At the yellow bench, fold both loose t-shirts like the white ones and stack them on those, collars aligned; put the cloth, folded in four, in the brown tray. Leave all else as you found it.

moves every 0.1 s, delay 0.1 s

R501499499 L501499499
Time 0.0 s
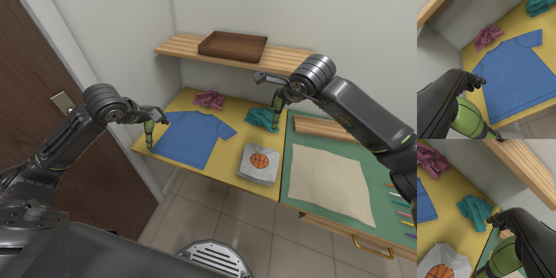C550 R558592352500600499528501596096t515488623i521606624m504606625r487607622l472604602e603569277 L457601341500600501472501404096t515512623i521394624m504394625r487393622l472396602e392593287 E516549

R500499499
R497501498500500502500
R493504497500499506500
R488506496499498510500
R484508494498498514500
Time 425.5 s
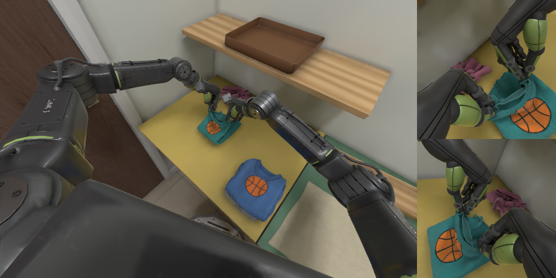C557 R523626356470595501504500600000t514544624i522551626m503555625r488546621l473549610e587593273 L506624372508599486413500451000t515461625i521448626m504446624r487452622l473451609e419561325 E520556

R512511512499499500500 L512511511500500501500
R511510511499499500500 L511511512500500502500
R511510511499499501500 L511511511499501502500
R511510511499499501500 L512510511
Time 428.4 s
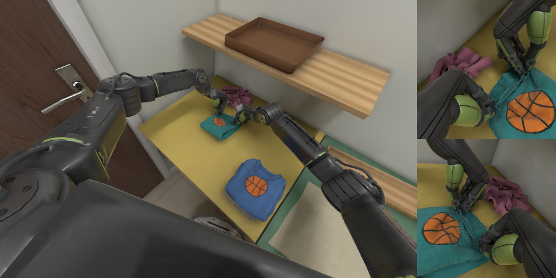C557 R534644366467594504502497600000t514544624i522551626m503555625r488546621l473549610e584597272 L515643383502599484413493452000t514461625i521448626m504446624r487452622l473451609e443572328 E520556

L500499498
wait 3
L502499499499500501500t502478492
L503499500t502486495i500503499m500497500r500494501l498494501
L504499501t501505499i501490500m500487501r500487501l497484502
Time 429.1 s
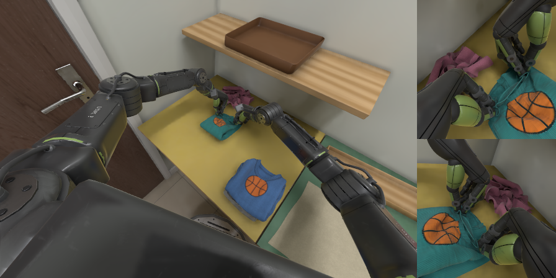C557 R534644366467594504502497600000t514544624i522551626m503555625r488546621l473549610e584597272 L515643383501598482413492452000t514461625i521448626m504446624r487452622l473451609e443572328 E520556

L504500500500501501500t500520499i500478499m500479501r499476501l499474500
L504500500t500524499i500479499r500476500
L503499501500500501500t500523499i500484499m500488500r501485499l502488499
L503499500t500515498m500496500r501493499l502493499
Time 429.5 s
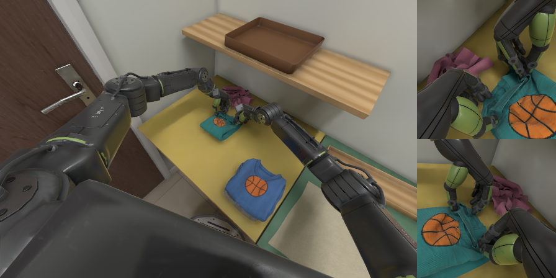C557 R534644366467594504502497600000t514544624i522551626m503555625r488546621l473549610e584597272 L517643384500598482412491453037t515479624i521428626m504426625r487427623l471426610e447573328 E520556

L504499500500500501500t500504500
L503499501t500498501
L503498501500500501500t500498501i500501500r500503500l500503500
L504499500499500501500t501493500i500504500m500502500r500506500l500506500
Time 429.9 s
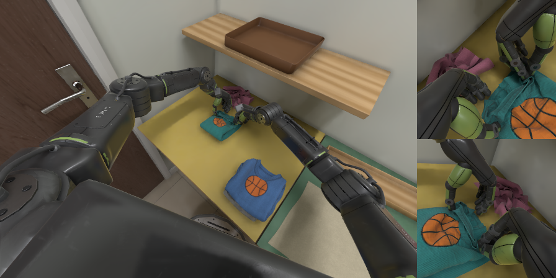C557 R534644366467594504502497600000t514544624i522551626m503555625r488546621l473549610e584597272 L518643385498598482413490453047t515486624i521424625m504424625r487424622l473421609e449573328 E520556

L504499500t501488498i500507499m500504499l500507500
L503499500500500501500t501489499r500504500
L503499500t500494500m500503500r500504500l500504500
Lt499500500i500502500m500503500r500504500l500504500
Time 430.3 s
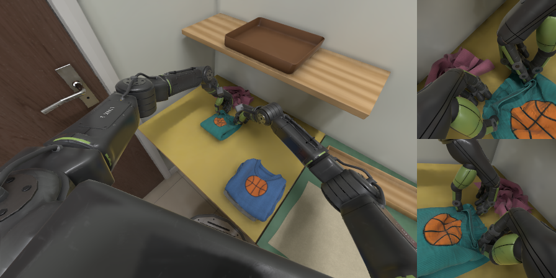C557 R534644366467594504502497600000t514544624i522551626m503555625r488546621l473549610e584597271 L519644385497598481413488453031t516475623i521431624m504427624r488430622l473428609e453573328 E520556

Lt499502501r500504500l500504500
Lt499509501i500493501m500495501r500492500l500491500
Lt499509501i500492501r500492500
Lt500505500r500492499
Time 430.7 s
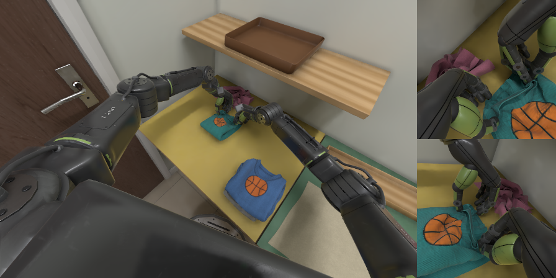C557 R534644366467594504502497600000t514544624i522551626m503555625r488546621l473549610e584597272 L520644385497598481413488453037t515480624i521428625m504427625r487429622l472427610e454573328 E520556

Lr500496499
hold
hold
hold
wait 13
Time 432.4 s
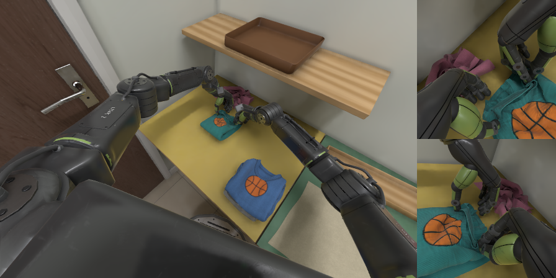C557 R534644366467594504502497600000t514544624i522551626m503555625r488546621l473549610e584597271 L520644385497598481413488453044t515483624i521424626m504424626r487423621l472421609e454573328 E520556

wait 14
L500499498
L499500498
hold
L499500498
hold
L499499498
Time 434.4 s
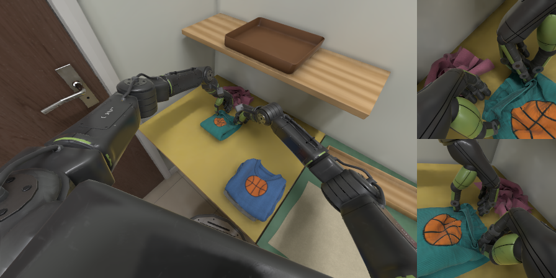C557 R534644366467594504502497600000t514544624i522551626m503555625r488546621l473549610e584597271 L519644385497598481413488453044t515483624i521424626m504424626r487423621l472421609e454573328 E520556

hold
hold
hold
L500500498
L500501498t500500501
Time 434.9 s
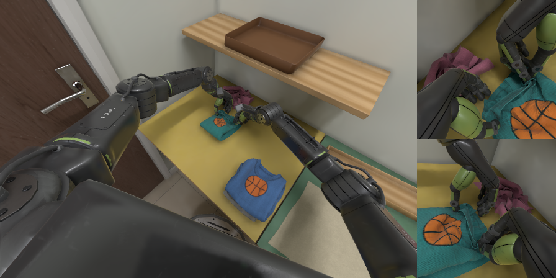C557 R534644366467594504502497600000t514544624i522551626m503555625r488546621l473549610e584597272 L519644385497598481413488453044t515483624i521424626m504424626r487423621l472421609e453573328 E520556

hold
L500500499
hold
hold
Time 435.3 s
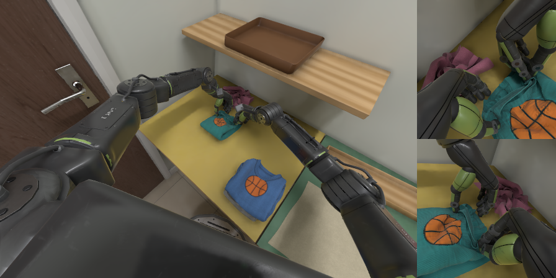C557 R534644366467594504502497600000t514544624i522551626m503555625r488546621l473549610e584597272 L519645385497598481413488453044t515483625i521424626m504424626r487423621l472421609e454574328 E520556

hold
hold
L500500498t500500499
hold
hold
Lt500501500
hold
hold
L500500498
L500501498
Lm500500499
Lm500499500
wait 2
L499500497t500495500i500505500m500503501r500504500l500504500
L498500497m500504501l500505500
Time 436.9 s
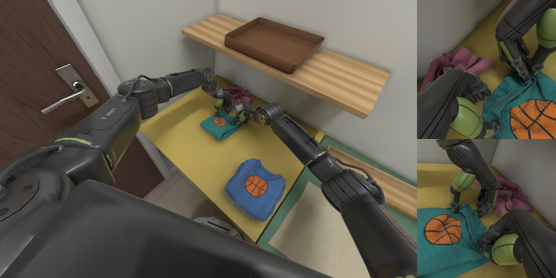C557 R534644366467594504502497600000t514544624i522551626m503555625r488546621l473549610e584597272 L519645385497598481413488453044t515483624i521424626m504424625r487423621l472421609e454574328 E520556

L497500497i500506500r500504500
L497500497t500496500i500506500m500505500r500504500l500505500
L497500497t500496500i500506500m500505500r500504500l500505500
L497500497t500496500i500506500m500505500r500504500l500505500
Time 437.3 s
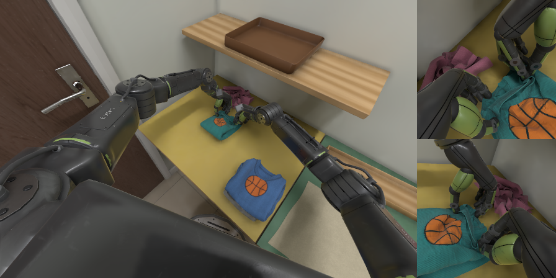C557 R534644366467594504502497600000t514544624i522551626m503555625r488546621l473549610e584597272 L518645385497598481413488453034t515479624i521430626m504428625r487428621l472427609e452574328 E520556

L497499497t500496500i500506500m500505500r500504500l500505500
L497499497t500496500i500506500m500505500r500504500l500505500
L497499497t500496500i500506500m500505500r500504500l500505500
L497499497t500496500i500507500m500505500r500504500l500505500
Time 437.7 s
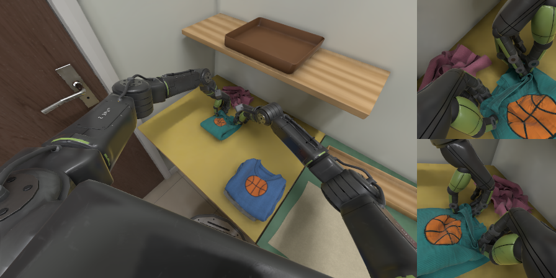C557 R534644366467594504502497600000t514544624i522551626m503555625r488546621l473549610e584597272 L517645384497598481413488453023t515474624i521437626m504435625r487433621l472433609e450574328 E520556

L497499498t500496500i500507499m500505500r500504500l500505500
L497499498t500496500i500508499m500506500r500504500l500505500
L498499497t500495500i500508499m500506500r500504500l500506500
L498500497t500495500m500506499r500504500l500506500
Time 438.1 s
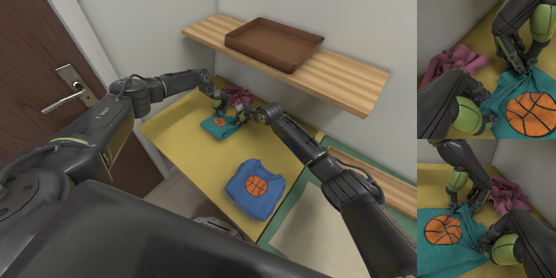C557 R534644366467594504502497600000t514544624i522551626m503555625r488546621l473549610e584597272 L516645384497598481413488453014t515471625i521443626m504440626r487438621l472440609e449574328 E520556

Lt500493499i499508498m500506499r500504500l501506500
L498500498t500497499i499504499m500506499r500504500l501506500
Lm500506500r500504500l501506500
Lm500506499r500504500
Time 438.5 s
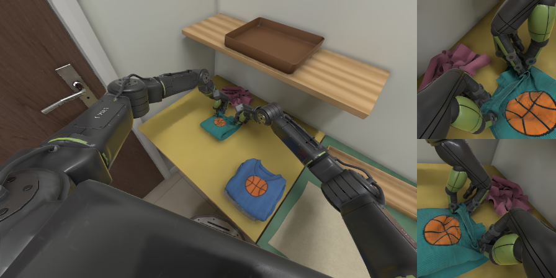C557 R534644366467594504502497600000t514544624i522551626m503555625r488546621l473549610e584597272 L516645383497598481413488453010t515470625i521446627m504446626r487443621l472447609e448573328 E520556

Li500503499m500507499r500504500
Lt500490498i500507498m500503498r500508500
Lt501483495i499510496m501504497
Lt502477493i499513495m501505496
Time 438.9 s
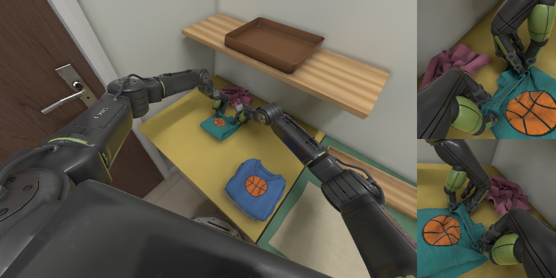C557 R534644366467594504502497600000t514544624i522551626m503555625r488546621l473549610e584597272 L516645383497598481413488453009t515472625i521447626m504449627r487448622l473451609e448573328 E520556

hold
hold
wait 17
R501499500499501499500t502514494i499491496m501497498r499502500l499501500
R501500502498502498500t501501499i500502500m501505500r499511502l497510501 L499500498500501499500
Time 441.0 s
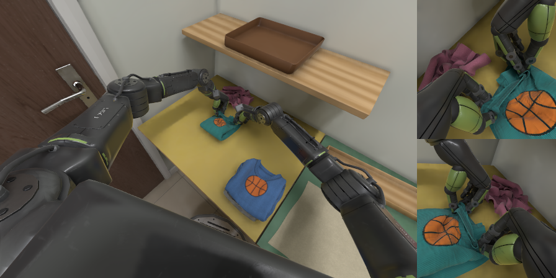C557 R534644366467594504502497600000t514544624i522551626m503555625r488546621l473549610e584597272 L516645383497598481413488453005t516468624i522448626m504448626r487453621l473451609e448573328 E520556

R500499502498503498500t501483501i500517501m500515501r499521502l498519501 L499500499500501498500
R500499502498503498500t500474501i499520500m500519501r499524502l500525500 L499500499500500497500
R500499502498503498500i499518500m500516500r501516500
R501499502497503499500t500486500i499512499m500508500r501508499l501509499 L499499498501501498500
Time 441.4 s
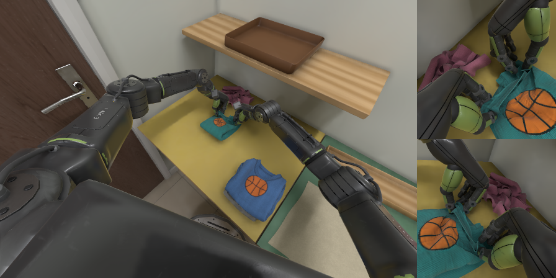C557 R534645368470595502506500600018t515532624i522563626m504567626r487565623l471566611e582595274 L515645383500598481412490453005t516468624i522448626m504448626r487453621l473451609e447574328 E520556

R501500502497503499500t500493500r500505499l501505499 L500499498501501498500
R501499502498502498500 L500499499501500498500
R500499501498502498500t500497500 L500499499500500498500
R501499501498503498500 L499499499500501497500
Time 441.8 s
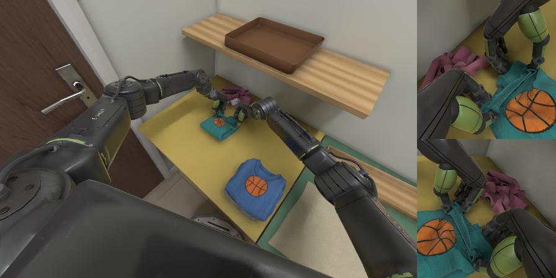C557 R534645369472596499510504599042t515518625i521575625m504575626r487575622l472577609e580594276 L515645383502598481412493454005t516468624i522447626m504448626r487453621l473451609e445575328 E520556

R501500502498503498500
R501499502498502498500t500501500 L499499499501500498500
R501499501498502498500 L500499499501500498500
R501499502498503498500 L500499499501500498500
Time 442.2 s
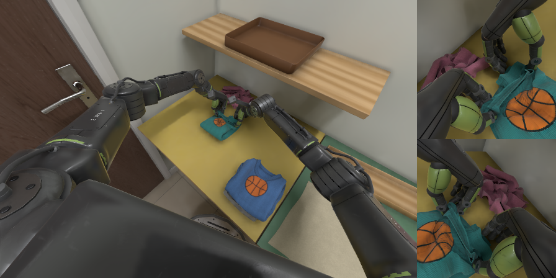C557 R535645370475597497514507599043t515517624i521575625m504575626r487575622l472578609e577592278 L515645383505598482411496455005t516468624i522447626m504448626r487453621l473451609e444576327 E520556

R500499502498503499500 L500499499501500498500
R501499502497503499500 L500499499500501497500
R501499502497503498500 L500498499500501497500
R500499502498502498500
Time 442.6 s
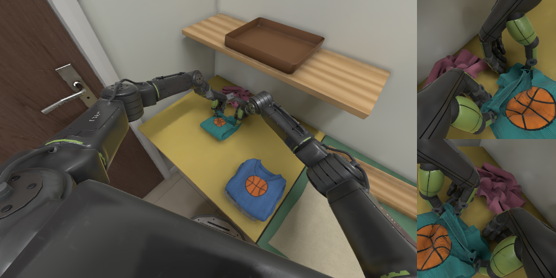C557 R535645371477597494518510598042t515518624i521575625m504575626r487575622l472578609e574591280 L515644383509598482411500455005t516468624i522447626m504448626r487453621l473451609e443577327 E520556

R501499500
L500499498t501481494
hold
hold
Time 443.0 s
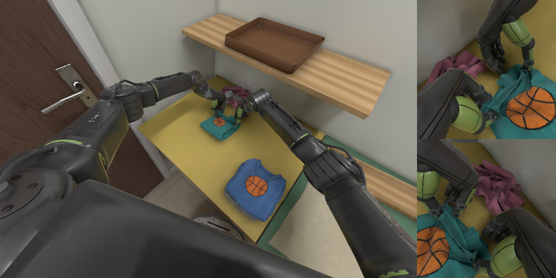C557 R535645372479597493520512597042t515518624i521575625m504575626r487575622l472578609e572589281 L515644383510598482410501455005t516468624i522447626m504448626r487453621l473451609e442577327 E520556

hold
R500500499 Li497513495
R500501499
Lt501481494
hold
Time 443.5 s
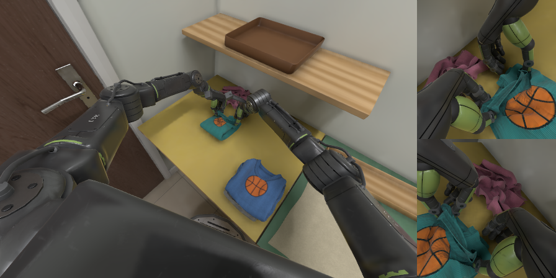C557 R535646372479597493520512597042t515518624i521575625m504575626r487575622l472578609e572590281 L515644383510598482410501455005t515467624i520447626m504449626r487453621l473451609e442577327 E520556

Li500514495
Lm500506497
hold
Lt501480494
Lm501507497
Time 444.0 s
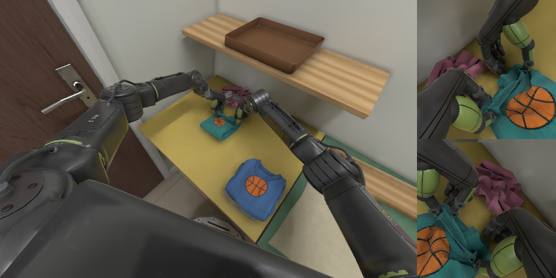C557 R535646372479597493520512597042t515518624i521575625m504575626r487575622l472578609e572590281 L515644383510598482410501455004t515468625i522448626m504449626r487453621l473451609e442577327 E520556

R501498498
Li498513495
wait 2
R500500499
R500501499 Li499514495
R500501498
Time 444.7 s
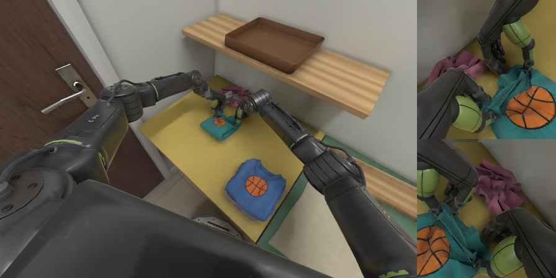C557 R535646372479597493520512597042t515518624i521575625m504575626r487575622l472578609e572590281 L515644383510598482410501455004t515468625i521448626m504449626r487453621l473451609e442577327 E520556

hold
Lt501479493m500507497
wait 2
R501499499 Lm501508497
R501500499
Lt501478493
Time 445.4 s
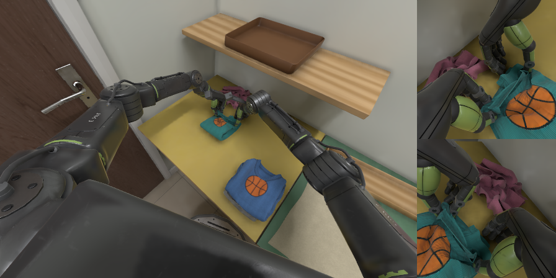C557 R535646372479597493520512597042t515518624i521575625m504575626r487575622l472578609e572590281 L515644383510598482410501455004t515468625i522449626m504449626r487453621l473451609e442577327 E520556

hold
hold
R500500499 Li498513495
hold
hold
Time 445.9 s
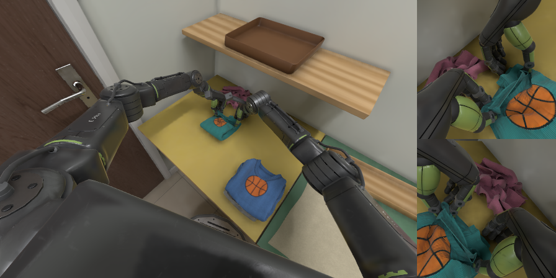C557 R535647372479597493520512597042t515518624i521575625m504575625r487575622l472578609e572590281 L515644383510598482410501455004t516468625i522449626m505450627r487453621l473451609e442577327 E520556

hold
R500500499
R500501499t499501500
hold
Rm500501500
Rr501501500
hold
Rt500499500
Rr500502500
R501500498
Rm500502501
Rt500502500i500497500m500499501r500499500l500498500
R500500497t500505500i500495500m500496500r500495500l500495500
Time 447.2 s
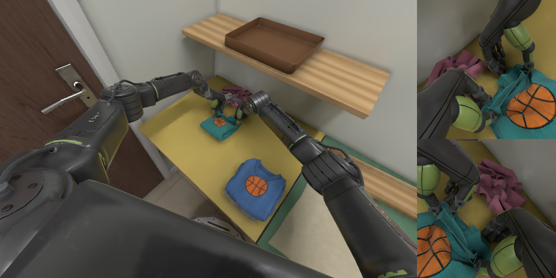C557 R535647372479597493520512597042t515518624i521575625m504575625r488576622l472578609e572590281 L515644383510598482410501455004t516468625i523449626m505450627r487453621l473451609e442577327 E520556

R500500496i500495500m500495500
R500500496t500505500i500495500m500495500r500495500l500495500
R500499496t500504500i500495500m500495500r500495500l500495500
R500499496t500504500i500495500m500496500r500495500l500495500
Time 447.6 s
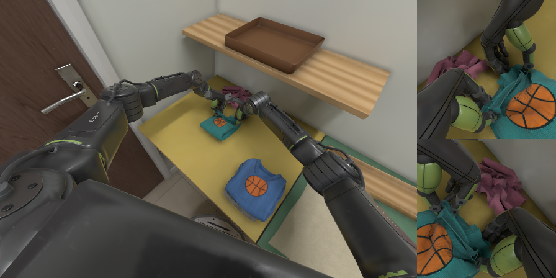C557 R535647371479597493520512597031t515523624i521569625m504570625r488571622l472572609e572591281 L515644383510598482410501455004t516468625i523449626m505450627r487453621l473451609e442577327 E520556

R500499496t500504500i500495500m500495500r500495500l500495500
R500499496t500505500i500495500m500495500r500495500l500495500
R500499496t500505500i500494500m500495500r500495500l501494500
R500498496t500505500i500494500m500495500r500495500l501494500
